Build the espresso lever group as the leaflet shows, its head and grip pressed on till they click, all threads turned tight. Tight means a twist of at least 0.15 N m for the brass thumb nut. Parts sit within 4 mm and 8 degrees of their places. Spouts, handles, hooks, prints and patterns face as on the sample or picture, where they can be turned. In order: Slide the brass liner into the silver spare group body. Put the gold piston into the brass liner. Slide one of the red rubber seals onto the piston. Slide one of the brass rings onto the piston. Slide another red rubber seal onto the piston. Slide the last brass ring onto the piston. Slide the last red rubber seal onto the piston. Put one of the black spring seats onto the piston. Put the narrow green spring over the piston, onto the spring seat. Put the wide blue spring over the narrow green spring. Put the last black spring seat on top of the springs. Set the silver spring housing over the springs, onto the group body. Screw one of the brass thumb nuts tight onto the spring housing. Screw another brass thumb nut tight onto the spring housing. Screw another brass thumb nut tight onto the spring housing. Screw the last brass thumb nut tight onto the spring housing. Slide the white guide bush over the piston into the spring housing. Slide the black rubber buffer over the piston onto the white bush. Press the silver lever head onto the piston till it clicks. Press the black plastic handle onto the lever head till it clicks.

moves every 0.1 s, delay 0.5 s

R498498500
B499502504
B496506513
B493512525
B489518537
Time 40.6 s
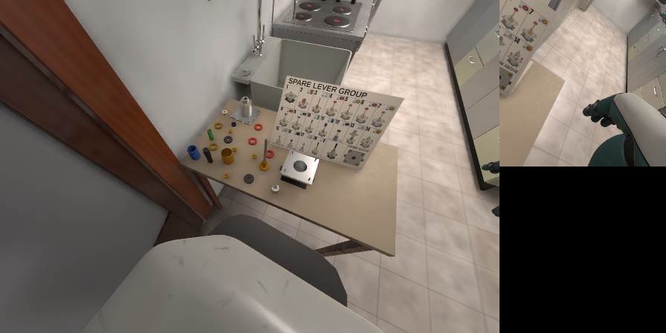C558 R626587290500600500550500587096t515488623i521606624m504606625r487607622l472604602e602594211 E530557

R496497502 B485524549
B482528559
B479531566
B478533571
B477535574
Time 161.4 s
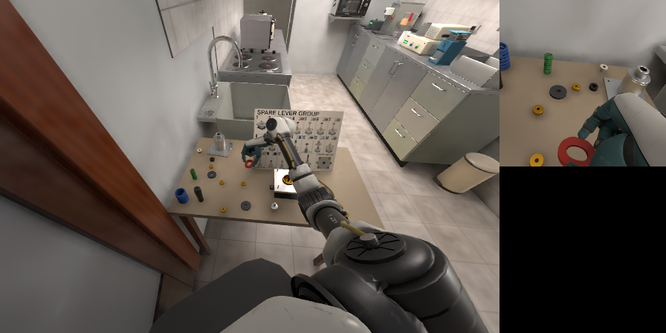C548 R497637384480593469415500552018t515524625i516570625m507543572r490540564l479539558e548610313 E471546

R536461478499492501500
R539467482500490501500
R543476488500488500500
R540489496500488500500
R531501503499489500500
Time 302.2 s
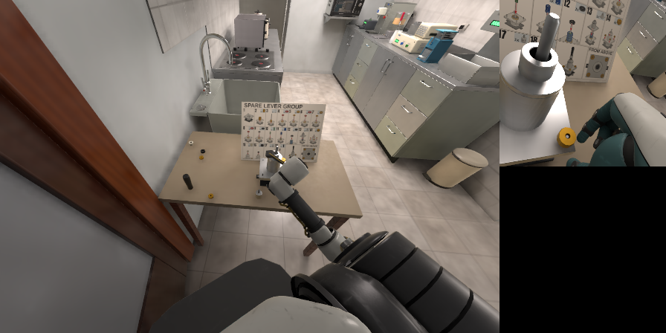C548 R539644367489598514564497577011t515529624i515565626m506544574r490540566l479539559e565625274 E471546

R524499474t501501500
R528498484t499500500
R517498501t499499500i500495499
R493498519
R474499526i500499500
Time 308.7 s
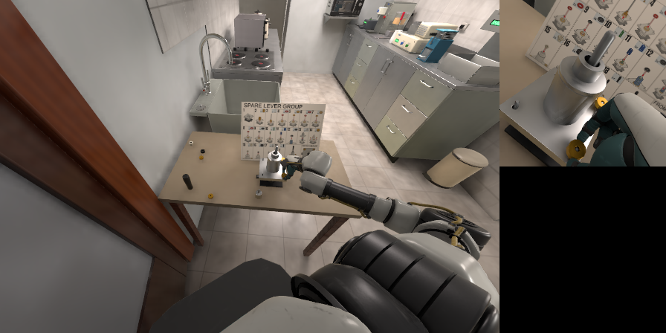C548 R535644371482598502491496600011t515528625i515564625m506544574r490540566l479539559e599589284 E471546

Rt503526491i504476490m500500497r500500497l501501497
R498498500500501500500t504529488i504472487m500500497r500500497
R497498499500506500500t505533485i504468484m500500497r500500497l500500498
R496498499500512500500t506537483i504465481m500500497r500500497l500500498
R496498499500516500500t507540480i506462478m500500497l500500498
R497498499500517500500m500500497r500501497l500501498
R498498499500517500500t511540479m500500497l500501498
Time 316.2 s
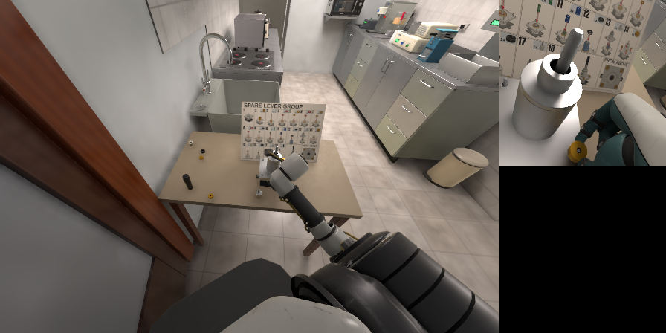C548 R535644371487598513557497582003t503535621i517560625m507545563r490542556l478542551e563625277 E471546

R499498495499519499500
R499497495499519500500t522529486
R499497494499518500500
R498498493499514500500t519517492
hold
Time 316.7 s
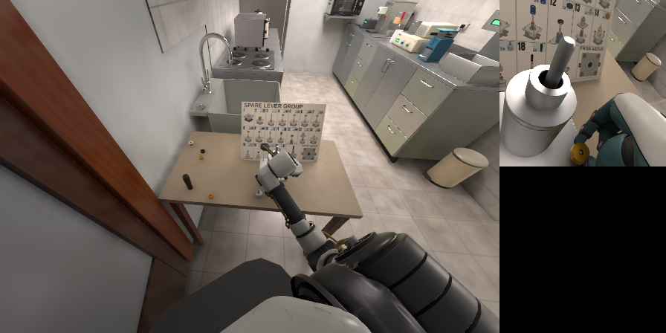C548 R535644371491598516578497562000t497540619i518558625m507545563r490543556l478542551e549629279 E471546

R496497492499503500500
hold
hold
Rt516512496i504470480
Rt515504501i503479488m500499502r500499502l500499501
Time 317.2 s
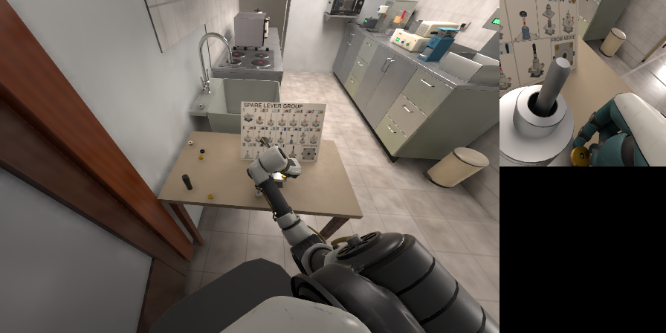C548 R535644371497598518593496537000t499554613i518553623m507546563r490543556l478542551e538630282 E471546

Rt515484508i499501498m500497505r500499504l501498505
Rt510471511i498517502m500498507r500498508l501499506
Rt512466511i498519502l501498507
Rt510461510i496518501
Rt512462507i498507500m499500505r500500502
Rt511482502i499500500r500500502l500500501
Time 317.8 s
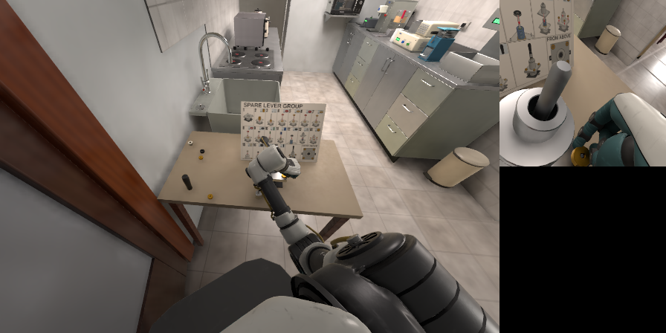C548 R535644371497598518594496535000t498554613i519553623m507546563r490542556l478542551e537629283 E471546

R501498501t503501500
R500484499501499499500t499509500
R498468499501496498500t497509500m500500501
R492459499501490495500
R488458501501485493500
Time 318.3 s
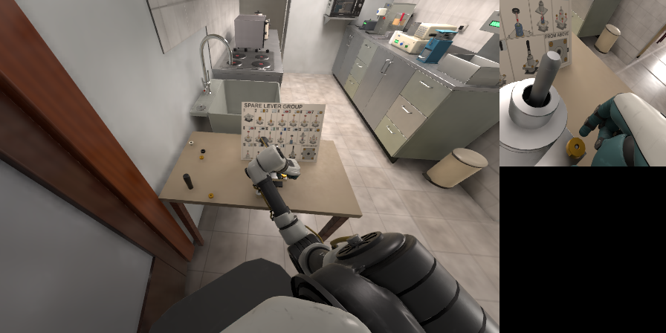C547 R535644371497598517594497535027t513517624i515575625m506544571r490540565l479539559e537630285 E471546

R485459501502482491500
R485460501502481491500
R485462501502481491500
R485463502503481491500
R484466504503481491500
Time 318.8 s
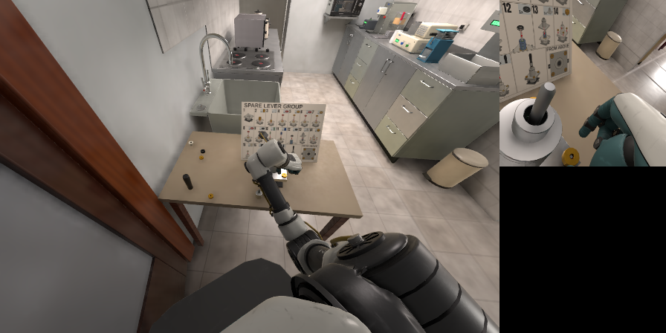C548 R534634371499598518591494541023t515521624i515573625m506544574r490540566l479539559e536629287 E471546

R482469505502481491500
R481473508502481490500
R479478510502481491500
R478482513502481491500
R478486515502481491500
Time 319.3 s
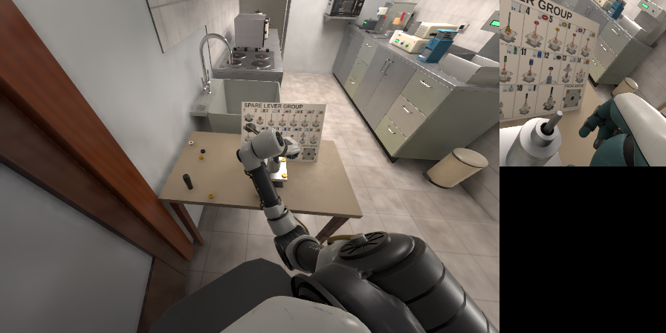C548 R528616372508597522572479566022t515521625i515573625m506544574r490540566l479539559e527628290 E471546

R477491518503481491500
R475494519503481491500
R474496521502481491500
R474497522502481492500
R474498522503481492500
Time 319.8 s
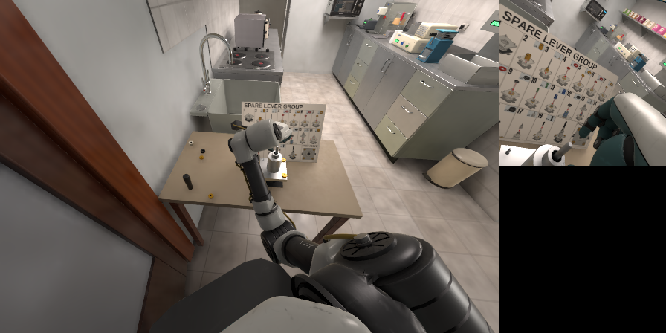C548 R518603378515595529542468585022t515521625i515573625m506544574r490540566l479539559e517625293 E471546

R475499521503481492500
R479499517502484493500
R485498513501489495500
R492499506501494497500
R497498501
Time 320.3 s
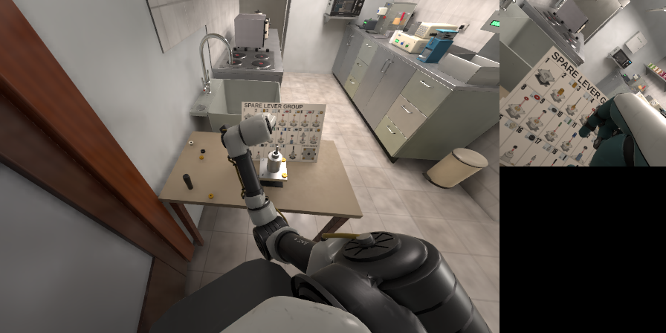C548 R506601389519591537507461592022t515521625i515573625m506544574r490540566l479539559e512623295 E471546

hold
hold
hold
hold
R499498498
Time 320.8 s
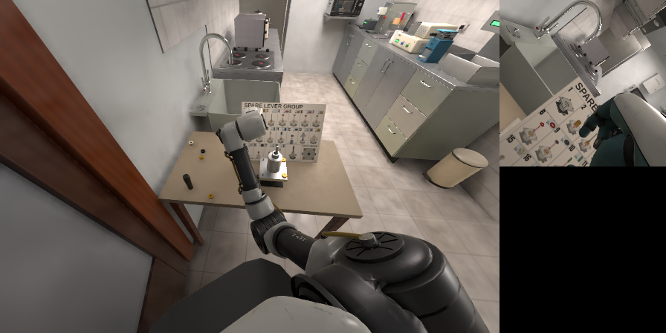C548 R498601397519588544482459589022t515521625i515573625m506544574r490540566l479539559e510620298 E471546

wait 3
R500498498 B500500504
B500500517
B499500535
B499500550
B500501559
B500501563
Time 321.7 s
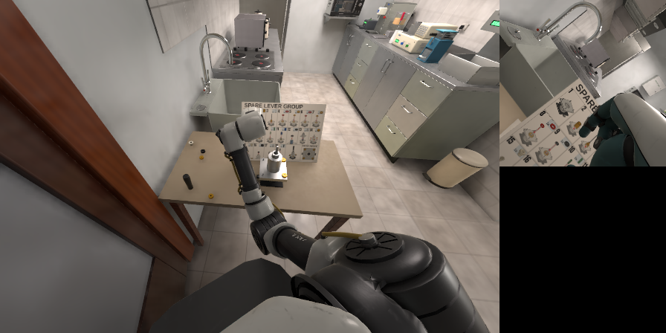C548 R497601397519588544481459589022t515521625i515573625m506544574r490540566l479539559e510621298 E471546

B499500558
B499500547
B500500532
B500500515
hold
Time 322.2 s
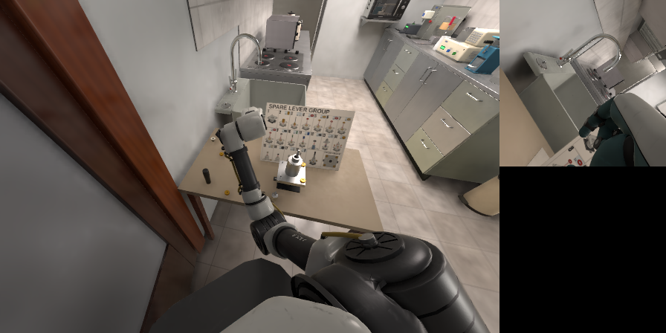C548 R497601397519588544481459589022t515521625i515573625m506544574r490540566l479539559e512621297 E471546

hold
hold
hold
hold
R499505494501495498500
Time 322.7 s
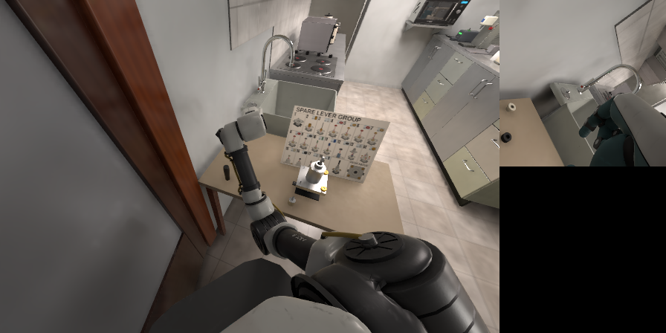C548 R498601397519588544481459589022t515521625i515573625m506544574r490540566l479539559e510621298 E471546

R498512489501490495500
R497519484502486493500
R496522481502484492500
R496525480502482492500
R496525480502481492500
R496525480502481491500
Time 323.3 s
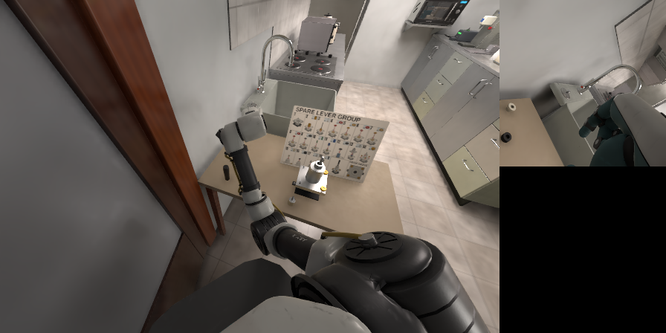C548 R497602396519587545479459589022t515521625i515573625m506544574r490540566l479539559e511621297 E471546

R496525480502482491500
R497525481502482492500
R497525481501482492500
R497525481501482492500
R496525480502481491500
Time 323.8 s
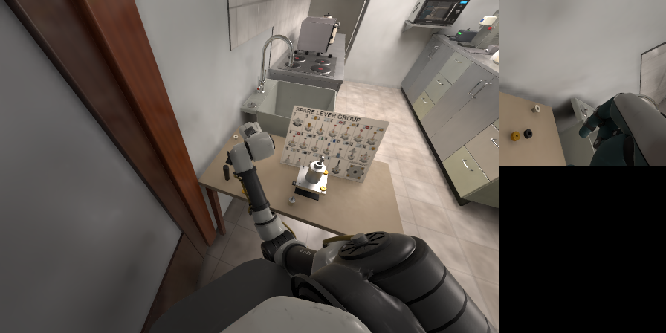C548 R496613388517583553450461577022t515521625i515573625m506544574r490540566l479539559e519629285 E471546

R496525480502481491500
R496525481502481492500
R497525481502482492500
R497525481502482491500
R497525481501482491500
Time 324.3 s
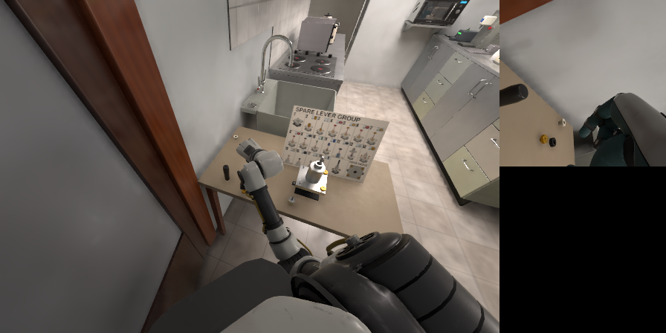C548 R494626380512579560424469557022t515521625i515573625m506544574r490540566l479539559e530633274 E471546

R496525481501481492500
R497525482502482492500
R497524482502482492500
R497519486501485493500
R497513489501489495500
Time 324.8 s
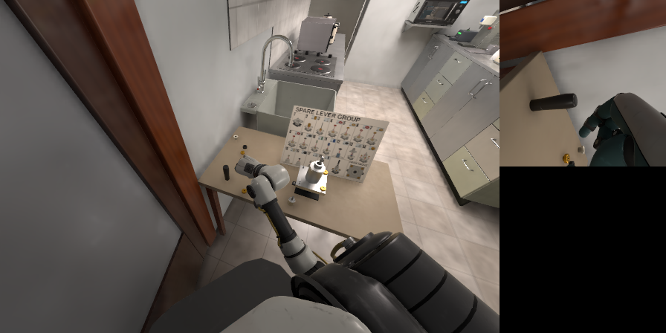C548 R492639371504576565406480528022t515521625i515573625m506544574r490540566l479539559e541634266 E471546

R498507494
R499502497500498499500
hold
hold
hold
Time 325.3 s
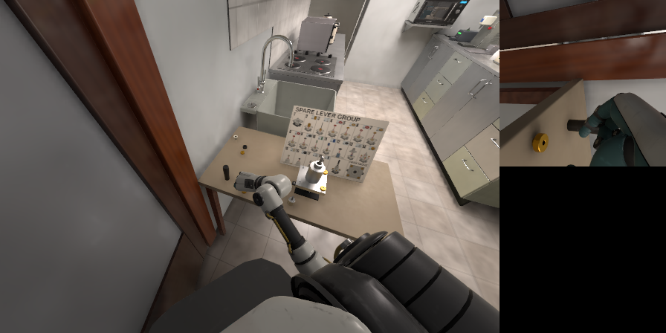C548 R490652362494574567400494498022t515521625i515573625m506544574r490540566l479539559e548633263 E471546

hold
R499499500
R499499501
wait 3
R500509499
R501519498
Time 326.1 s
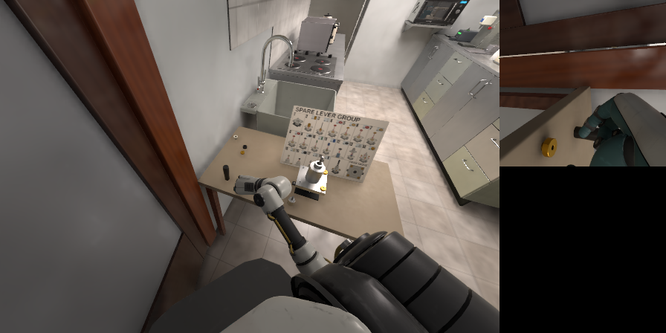C548 R490654361493574567400496493022t515521625i515573625m506544574r490540566l479539559e548633262 E471546

R501524497
R501521498
R500512499
hold
hold
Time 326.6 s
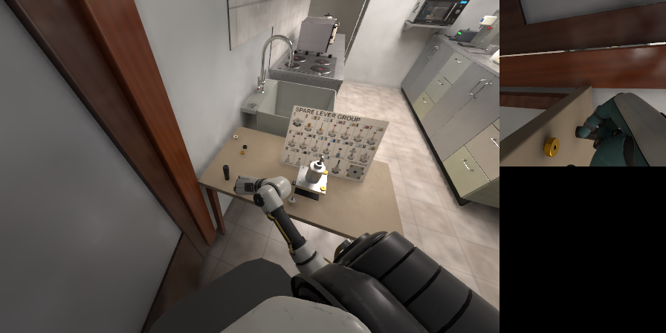C548 R490656361493574567400496493022t515521625i515573625m506544574r490540566l479539559e548633262 E471546

R499499500
hold
Rt500505500i500495500
hold
Rt500505500i500495500
Rt500505500i500495500
Rt500505500i500495500
Rt500505500i500495500
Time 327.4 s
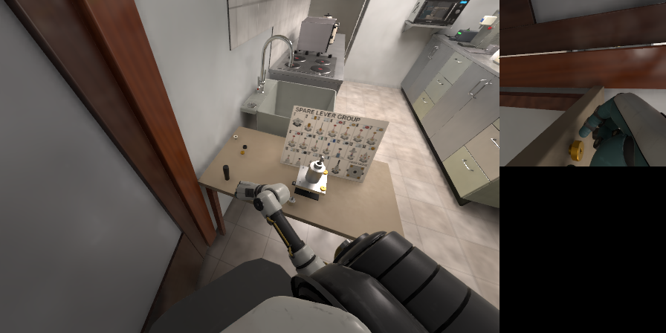C548 R490663361493574567400496493022t515521625i515573625m506544574r490540566l479539559e548633260 E471546

Rt500505500i500494500
Rt500502499i500497499
Rt501506498i501493498m500500498r500500498l500500499
Rt501510497i501490497m500500497r500500497l501500497
R500493499500501500500i501491497
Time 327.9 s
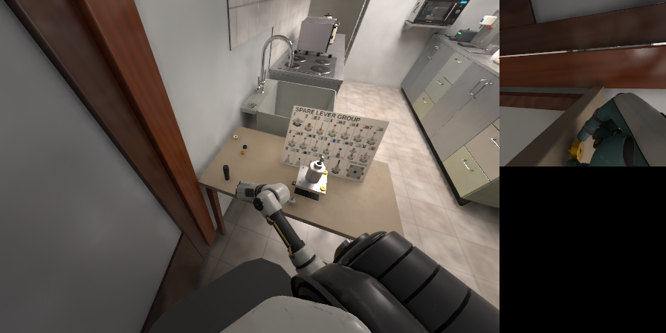C548 R490663361493574567400496493011t515529625i515566626m506544574r490540566l479539559e548633260 E471546

R502483499500502500500t501511497i501490497m500500497r500500497l501501497
R508477500500506500500m500500497r500500497
R518478500500512500500m500500497l500500498
R525481500500517500500m500500497r500500497l500500498
R529482500500520499500
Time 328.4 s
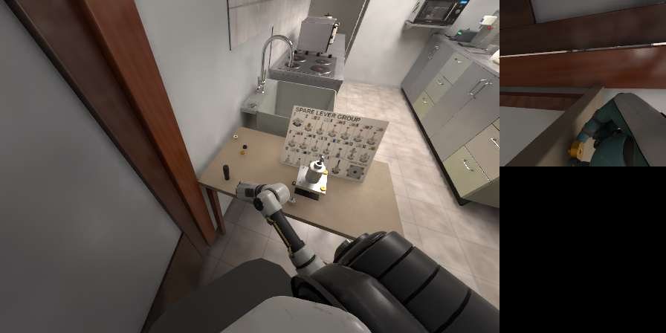C548 R490663361493574567400496493009t515530624i515563625m506544573r490540564l479539558e548633260 E471546

R529481501500521499500m500500497r500501497l500501498
R530482501500521499500
R530482501500521500500m500500497r500501498l500501498
R530482501500521500500
R530482501500521499500m500501498r499501499
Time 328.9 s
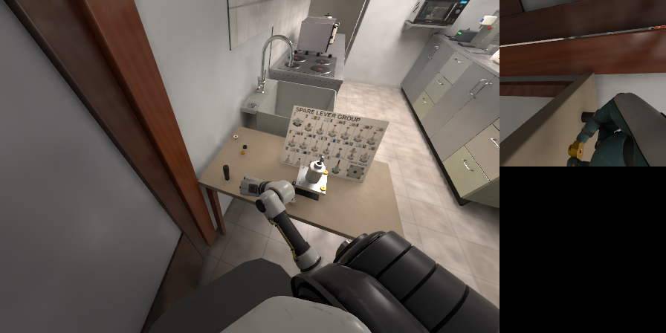C548 R497655361502574567400496508008t515530624i515563625m506544568r490540560l479540555e552632258 E471546

R530482501501520499500
R529483501501520499500
R530483502500521499500m500500499r500501499l500501499
R530484502500521500500
R530486503500521500500
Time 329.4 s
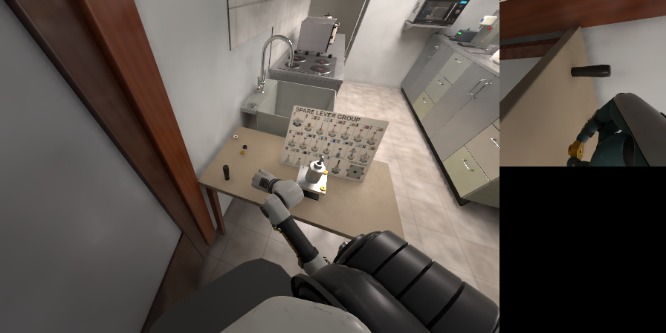C548 R513647361525575561409496542008t515530624i515563625m506544564r490541557l478541552e557631255 E471546

R530488502500521499500
R530491502500521499500
R530494502500520499500
R530496503500520499500
R525502502500517499500
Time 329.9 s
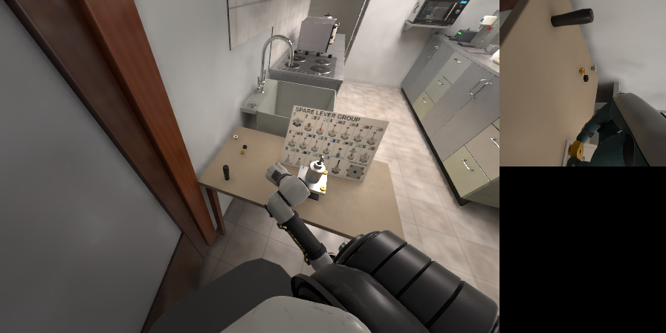C548 R529639362545575549429496571009t515530624i515563625m506545563r490542556l478542551e563628258 E471546

R516509501500511500500
R507511500500505500500
hold
R499502499500501499500
hold
